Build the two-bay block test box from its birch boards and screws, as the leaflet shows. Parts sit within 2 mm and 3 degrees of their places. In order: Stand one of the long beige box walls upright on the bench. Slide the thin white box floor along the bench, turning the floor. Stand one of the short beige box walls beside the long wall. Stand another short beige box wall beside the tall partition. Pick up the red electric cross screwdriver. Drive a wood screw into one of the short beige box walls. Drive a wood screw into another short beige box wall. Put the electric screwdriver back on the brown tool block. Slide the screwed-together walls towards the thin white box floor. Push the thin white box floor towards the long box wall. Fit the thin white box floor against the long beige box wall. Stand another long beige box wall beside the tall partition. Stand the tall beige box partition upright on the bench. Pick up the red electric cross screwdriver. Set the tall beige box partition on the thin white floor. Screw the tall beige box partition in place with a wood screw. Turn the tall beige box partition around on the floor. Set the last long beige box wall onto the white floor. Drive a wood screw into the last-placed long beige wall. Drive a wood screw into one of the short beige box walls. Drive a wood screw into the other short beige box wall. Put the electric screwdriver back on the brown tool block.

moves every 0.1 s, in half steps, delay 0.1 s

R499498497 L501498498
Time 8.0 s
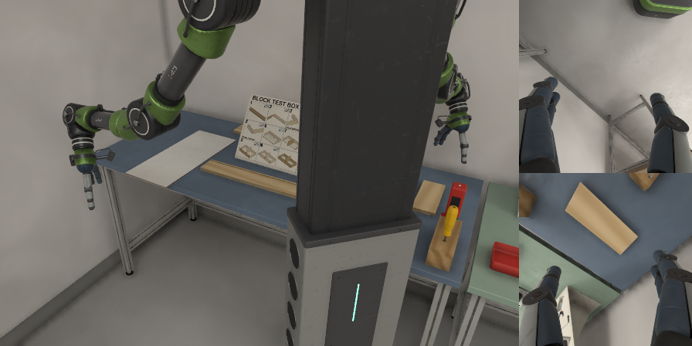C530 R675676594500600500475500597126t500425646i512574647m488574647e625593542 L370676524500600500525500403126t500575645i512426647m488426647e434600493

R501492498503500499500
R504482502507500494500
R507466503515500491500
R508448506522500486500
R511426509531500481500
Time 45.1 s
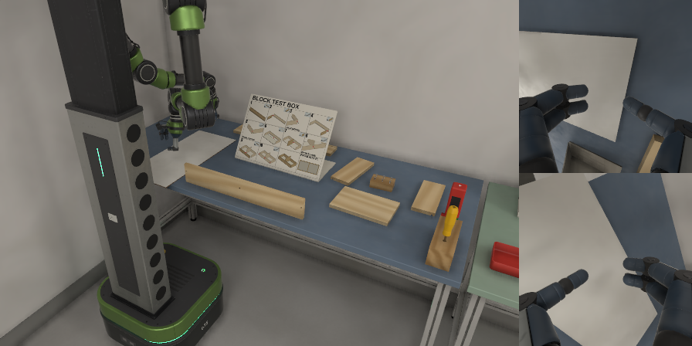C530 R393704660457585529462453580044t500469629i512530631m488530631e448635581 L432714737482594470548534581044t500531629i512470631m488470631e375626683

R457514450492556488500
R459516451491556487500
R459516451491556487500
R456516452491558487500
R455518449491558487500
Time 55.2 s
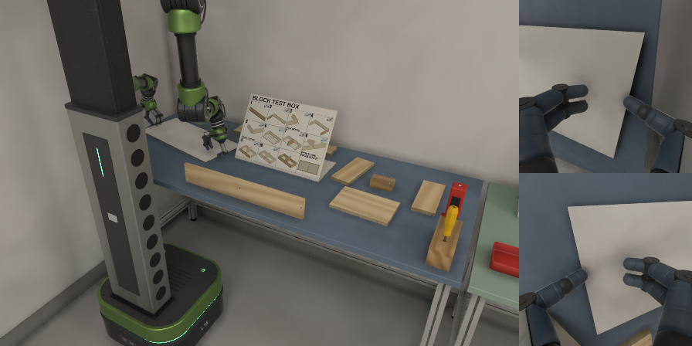C530 R446724684474594520427467560045t500468630i512530631m488530631e440636603 L359723757526594480427533560045t500532630i512470631m488470631e347633677

R531496553504476502500t500516495 L494504455496476498500
R523496546504480502500 L497504457496480498500
R514498537504484502500t500516494 L500504465498484499500t500483493
R507500527t500517494 L503506475498490499500t500483493
R503502517502494501500 L501506483t500483492
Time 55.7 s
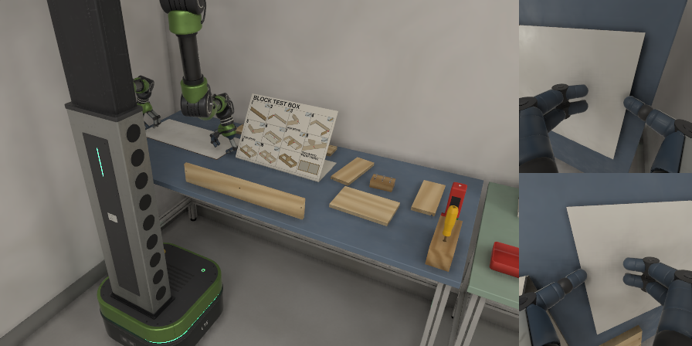C530 R453724692471594516419467549046t500468630i512530631m488530631e442635611 L356723751529594484419533548045t500532630i512470631m488470631e346635671

R502502510 L500506489t500483492
R503500503t500517494 L498504495
R505498498 L496500498
R506488496t500514494 L495492498t500486495
R506476496t500511495 L495478498t500489496
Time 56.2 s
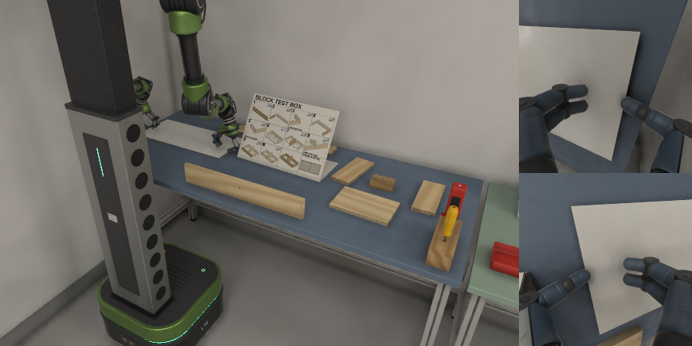C530 R456724692471594516418467547039t500474628i512530631m488530631e442635612 L354724751529594483418534547039t500526627i512470631m488470631e345635671

R503458497t500508496 L496460498t500492498
R500440500t500505498 L499440497t500495499
R497426501t500502499 L502428495t500498500
R497420501t500500499 L502420495t500499500
R497426501t500496501 L502426495t500504502
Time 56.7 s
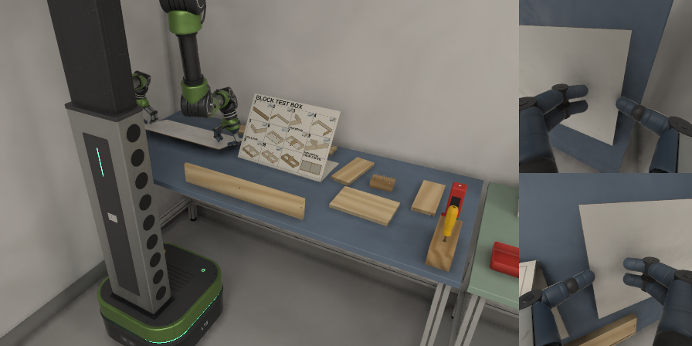C530 R456713692471594517419466547034t500479626i512530631m488530631e442636608 L354714751529594483418534547033t500520626i512470631m488470631e345635668

R498442499t500491503 L502440496t500509503
R498460499t500491503 L501460498t500509503
Rt500494502 L501478498t500507502
L501490498
hold
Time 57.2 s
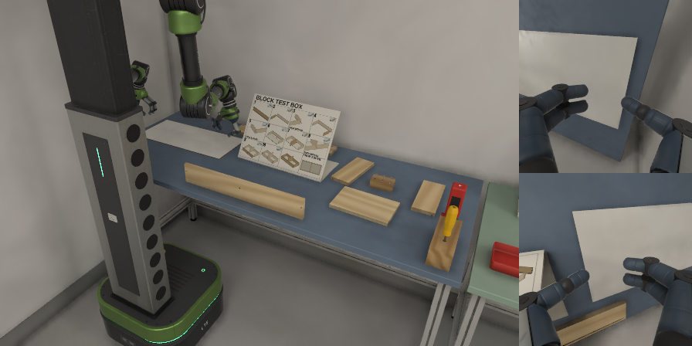C530 R456704692471594517418466547043t500470629i512530631m488530631e441636607 L354704751529594483419534547043t500530630i512470631m488470631e345635666

R499498497
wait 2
Lt500506505i500495505m500495505
Lt500520514i500481514m500481514
Lt500534515i500466515m500466515
Lt500533510i500464509m500464509
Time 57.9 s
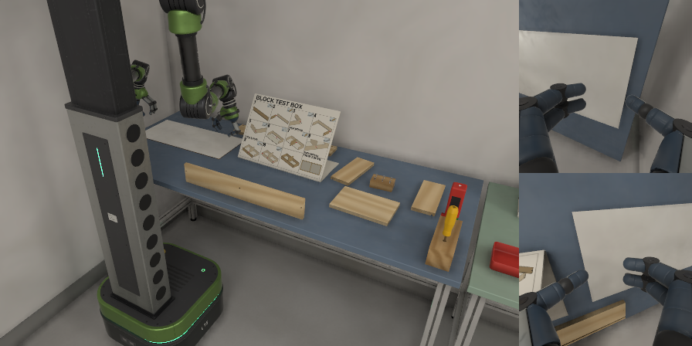C530 R456703692470594517419466547044t500469629i512530631m488530631e441636607 L354704751529594483419534547071t500545640i512457642m488457642e345635666

Lt500520503
Lt500511499i500490499m500489499
Lm500497500
Li500499500
hold
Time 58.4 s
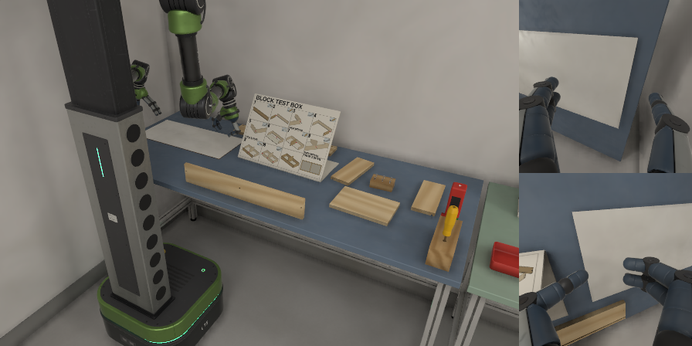C530 R456703692470594517419466547044t500469629i512530631m488530631e441636607 L354704751529594483419534547126t500575645i512426646m488426647e345635666

Rt500494506i500505505m500505505
Rt500480515i500518514m500519514
Rt500466516i500533516m500534516
Rt500467510i500536509m500536509
Rm500523502
Rt500488499m500510499
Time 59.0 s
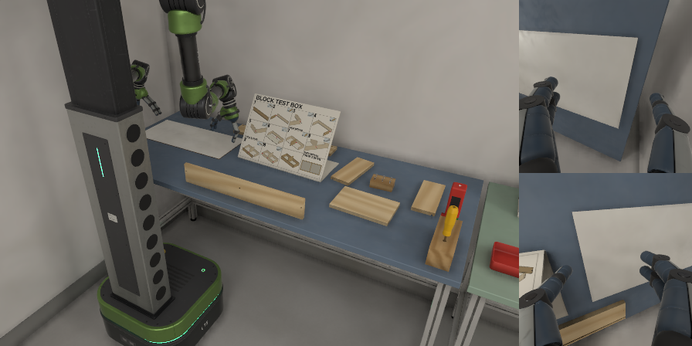C530 R456703692470594517419466547119t500433647i512568647m488568647e441636607 L354704751529594483419534547126t500575645i512426647m488426647e345635666

Rm500503500
Ri500501500
R500498496
R491498481
R482500463
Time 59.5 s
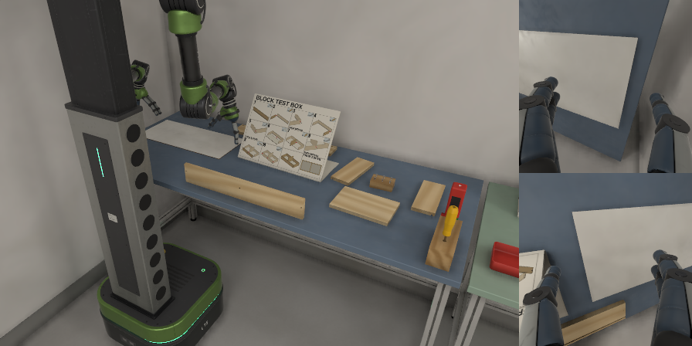C530 R456703692470594517419466547126t500425646i512574647m488574647e441636606 L354704751529594483419534547126t500575645i512426647m488426647e345635666

R468500444
R463498435
R462498434
R469500442
R480500462
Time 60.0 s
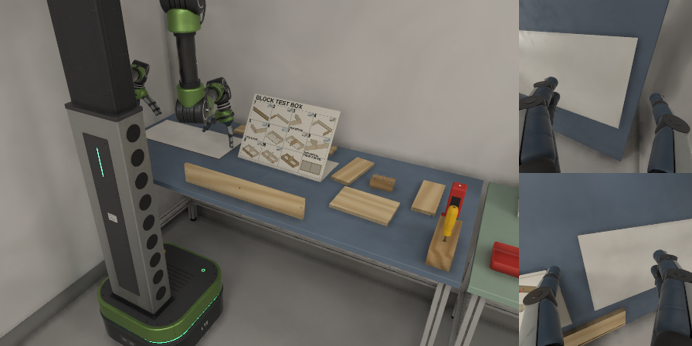C530 R449703680471594517418466547126t500425646i512574647m488574647e439636593 L354704751530594483419534547126t500575645i512426647m488426647e345635666

hold
hold
hold
hold
hold
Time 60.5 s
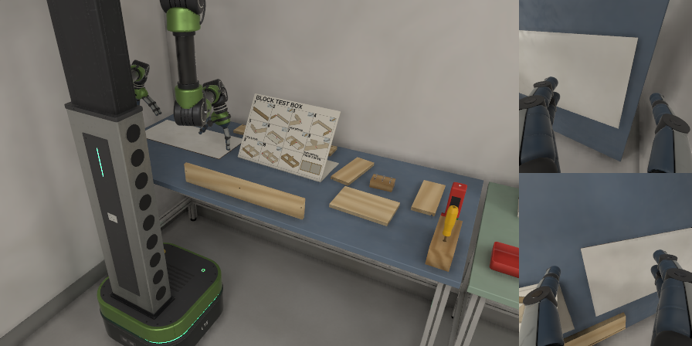C530 R448703677470594517419466547126t500425646i512574647m488574647e439636591 L354704751529594483419534547126t500575645i512426647m488426647e345635667

B500498500
B500490500
B500477500
R504500495502500501500 B499464500
B499454501
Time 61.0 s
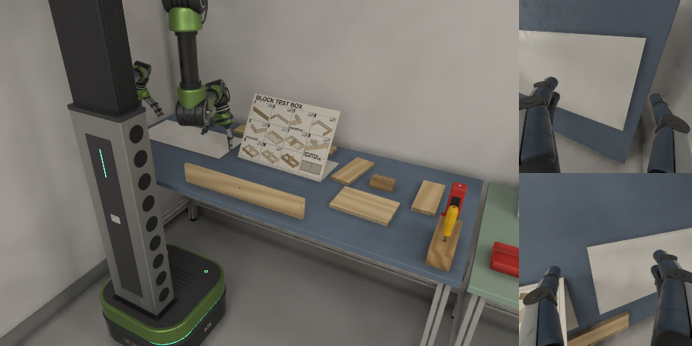C530 R454703673471594516418467547126t500425646i512574647m488574647e446636586 L361704747530594483419535547126t500575645i512426647m488426647e352635662

B498446501
B498439500
B498436500
B499436501
B499438501
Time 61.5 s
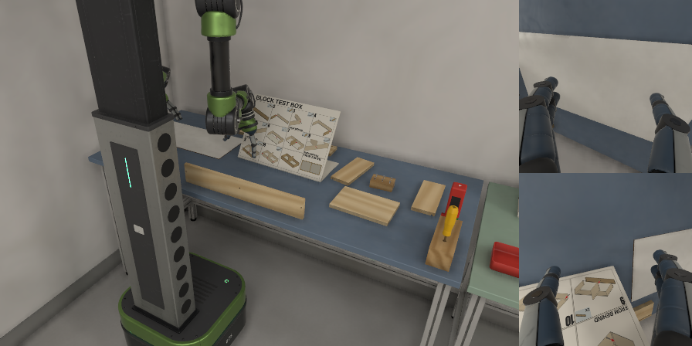C530 R483703656470594517418466547126t500425646i512574647m488574647e474636569 L389704729529594483418534547126t500575645i512426647m488426647e380635645

B499441500
B498448500
B499456500
B499467500
B499478500
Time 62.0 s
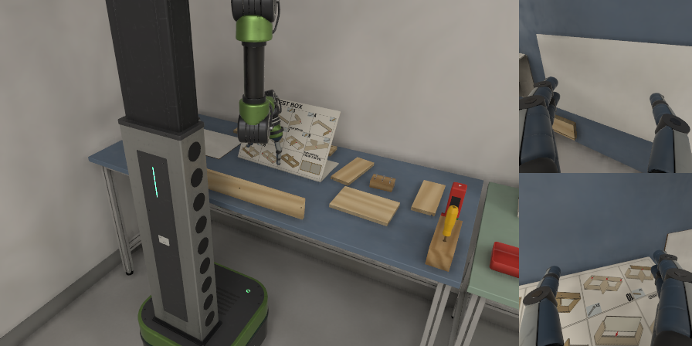C530 R506704642470594517419465546126t500425646i512574647m488574647e497636556 L412703715529594483418534547126t500575645i512426647m488426647e403635632

B500491500
hold
hold
hold
hold
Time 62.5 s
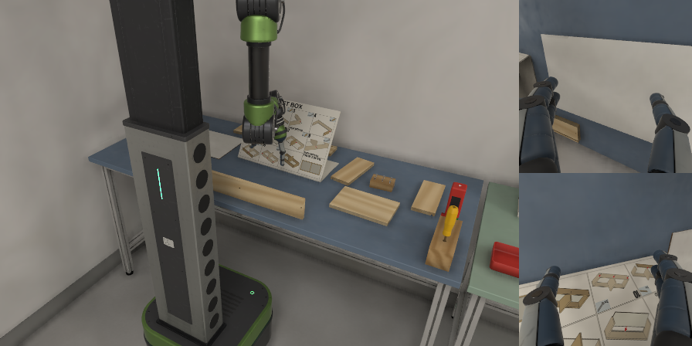C530 R507703642470594517418466547126t500425646i512574647m488574647e499636555 L413704715530594483418534547126t500575645i512426647m488426647e405635631

hold
hold
hold
hold
hold
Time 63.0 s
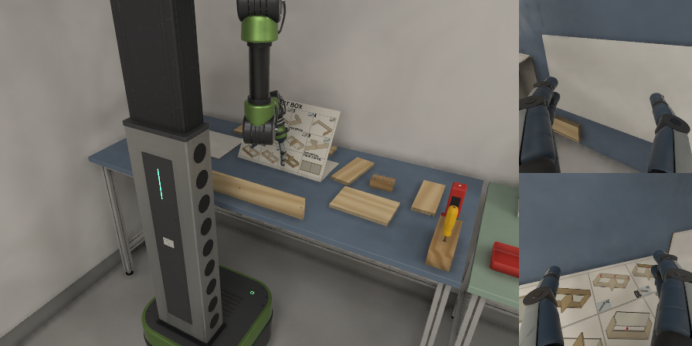C530 R507703641470594517418466547126t500425646i512574647m488574647e499636555 L414704715529594483418534547126t500575645i512426647m488426647e405635630

R514486498502506495500t500508500i500492500m500492500 L509498484503498499500t500492500i500508500m500508500
R534472498505514489500t500512500i500488500m500488500 L523496469505494498500t500488500i500512500m500512500
R559454496510524483500t500511500i500489500m500489500 L545496450509490495500t500488500i500511500m500510500
R576442492513532477500t500504501i500498501m500498501 L566494442512486492500t500489499i500510499m500510499
R592428491517542472500t500520502i500485502m500485502 L590492435513480491500t500489500i500511500m500510500
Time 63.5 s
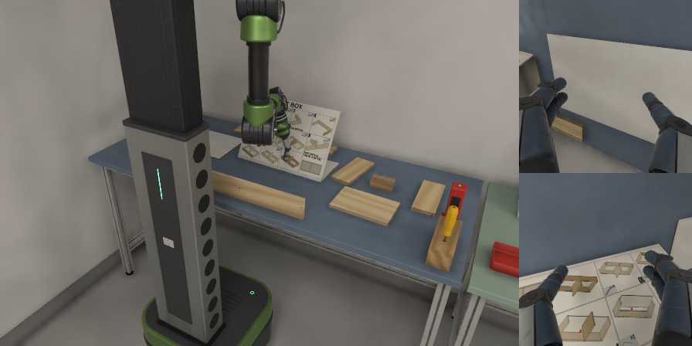C530 R516697641481595524422470555109t500437646i512563647m488562647e498636552 L420703709532594489417534544103t500560646i512440647m488440647e404636622

R602418489518548469500t500503500i500497500m500498500 L607490434515478487500t500488500i500511500m500510500
R608414485521554468500t500518501i500486501m500486501 L616488432516476485500t500488500i500512500m500511500
R608414480523558469500t500492498i500506498m500505498 L619486431518474484500t500488500i500511500m500511500
R607414476525562469500i500506498 L619482426517474481500t500488500i500512500m500511500
R605414471526564472500m500508498 L614480422516474479500t500488500i500512500m500511500
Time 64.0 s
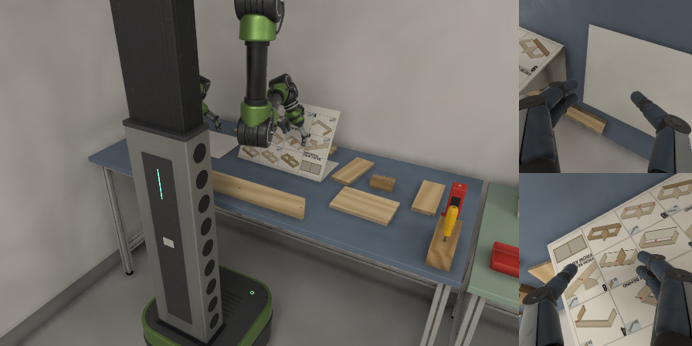C530 R540679639515590540443475578097t500443647i512557647m488557648e495635548 L445701695541591508413537533068t500542646i512458647m488456647e399636608

R604416464527568475500 L608476415515474476500t500488500i500512500m500511500
R602420458529570476500 L601474412515472476500t500495500i500511500m500512500
R601424451530572476500 L593470406513472475500t500495500i500505500m500505500
R596428447532572477500 L583468404512472474500i500504500m500506500
R594434442534574478500 L573466401510472472500t500492499i500505499m500505499
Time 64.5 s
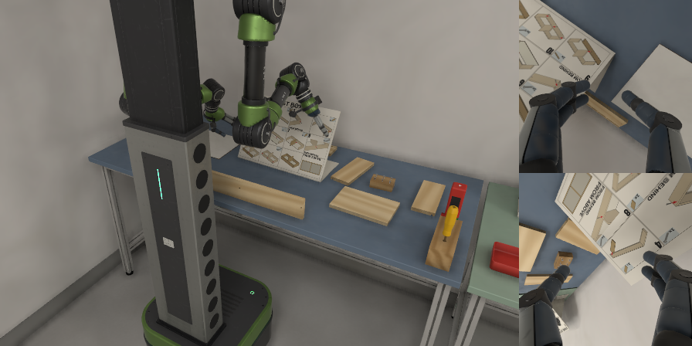C530 R563661630552575541483462591105t500439646i512560646m488560647e493635549 L467695676552581528414548520044t500531646i512470647m488469647e387634603

R589442439533574480500 L564464402509472471500t500498500i500502500m500503500
R586450436535576481500 L551462400507472470500m500501500
R581456433534576483500 L541460400507472470500t500502500i500499500
R577464432534576483500 L530458399505472469500
R571470429535574485500 L520456402502472470500
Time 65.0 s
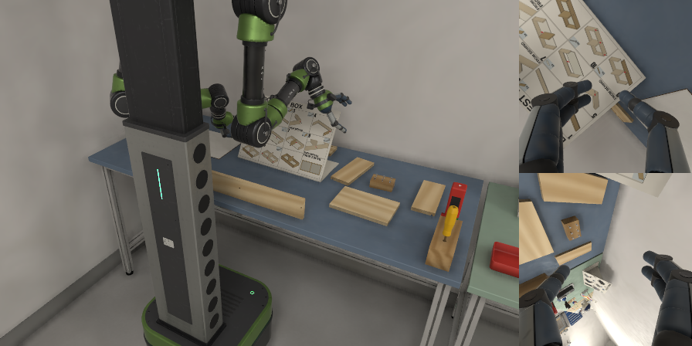C530 R583650616579558520525439575105t500439646i512560646m488560647e493636554 L478686656559567545423564506040t500529645i512472647m488472647e375632610

R567482429534574487500 L510454406499472469500
R562490429535576490500 L500454408497472468500
R558502430536576492500 L487454411495470467500
R555510432536576494500 L481452417493470466500
R550522437537576497500 L469450427490468465500
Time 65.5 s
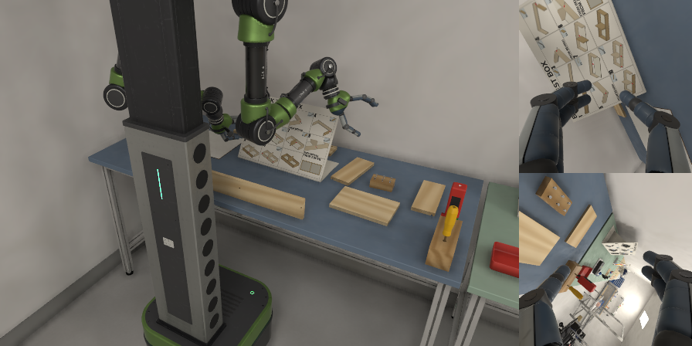C530 R597649600585551487552421533105t500439646i512560646m488560647e497636560 L478676636562553558441580489040t500529645i512472647m488472647e370630624

R546532442538576499500 L463450437488466464500
R542548451538574504500 L463452455486466467500
R538560460538572508500 L467458472485470469500
R533574475539570515500 L477466492487476476500
R528586491540566523500 L485474504489482482500
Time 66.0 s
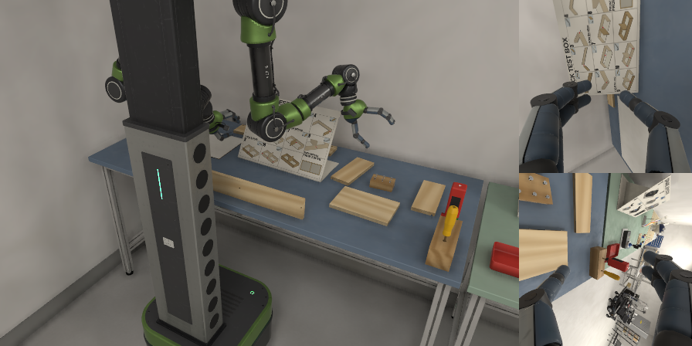C530 R606660590567561459559422479105t500439646i512561646m488560647e507636567 L471666628558545568466589470040t500529645i512472647m488472647e368628635

R520596514541560530500 L492484507
R510602535543550535500
R501602557542538539500
R490600575541526540500
R479592589539514540500
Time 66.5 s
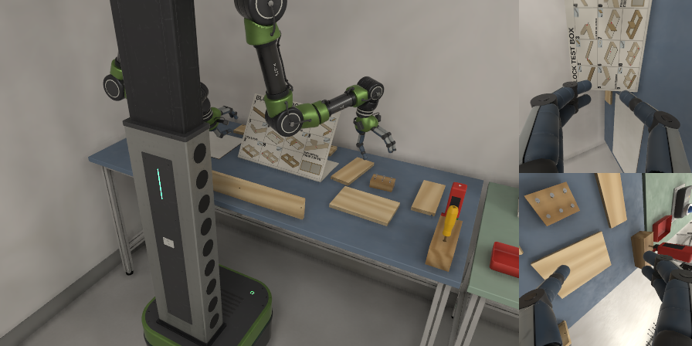C530 R607683598533587462560450437105t500439646i512561646m488560647e522633572 L470664629557544569472590466040t500529645i512472647m488472647e366627635

R468584600538504537500
R459574606537494534500
R451566609536488532500
R449558604534486526500
R449550598530484522500
